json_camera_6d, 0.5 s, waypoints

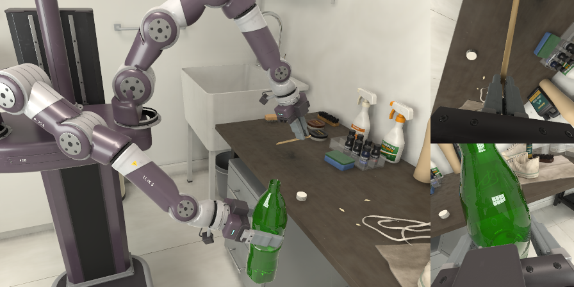R 134 204 781, 93 26 24, 10 45 -89, 82. L 268 -30 991, 42 78 46, 71 -60 37, 9. Camera 1368, 3 -89 -45
{"right": {"position": [0.134, 0.204, 0.781], "rotation": [0.343, -0.851, -0.397, 0.101, 0.454, -0.885], "gripper": 0.082}, "left": {"position": [0.268, -0.030, 0.991], "rotation": [-0.564, -0.169, 0.808, 0.709, -0.601, 0.369], "gripper": 0.009}}

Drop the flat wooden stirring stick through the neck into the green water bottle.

{"right": {"position": [0.134, 0.203, 0.781], "rotation": [0.342, -0.851, -0.397, 0.101, 0.454, -0.885], "gripper": 0.073}, "left": {"position": [0.211, -0.044, 0.880], "rotation": [-0.553, 0.051, 0.832, 0.612, -0.653, 0.447], "gripper": 0.000}}
